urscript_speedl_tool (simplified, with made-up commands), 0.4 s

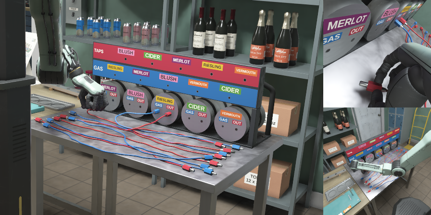R -248 534 1886, 2 100 7, 96 0 -29, 1, tips 22 40 128, 27 68 130, 8 53 81, -14 49 72. Base. Camera 558, 2 25 97, 100 -7 0

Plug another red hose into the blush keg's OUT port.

speedl(in_tool([0.000, 0.000, -0.004, 0.00, 0.00, 0.00]), a=5)
rq_move(255)
set_thumb([0.000, 0.000, 0.000])
set_index([0.000, 0.000, 0.000])
set_middle([0.000, 0.000, -0.007])
set_ring([0.000, 0.002, -0.007])
set_base([0.000, 0.000, 0.000])
